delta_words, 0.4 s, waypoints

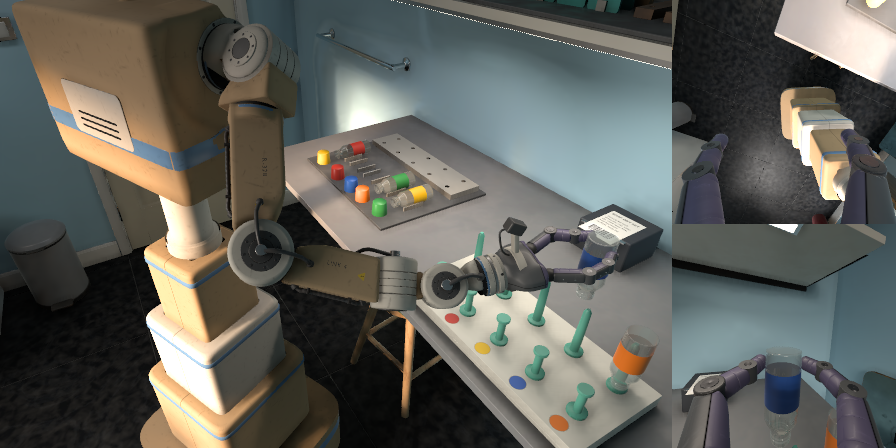R 368 436 547, 98 -17 13, 13 -2 -99, 35, tips 0 -27 146, 0 25 146. L -366 470 1232, 0 100 0, 80 0 -60, 126, tips 0 75 146, 0 -74 147. Base. Camera 671, -2 57 82, 100 4 0

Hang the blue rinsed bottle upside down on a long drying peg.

R right 2 down 1 near 13 close 15t500512496i500482494 L right 0 tipaway 0 B500500500
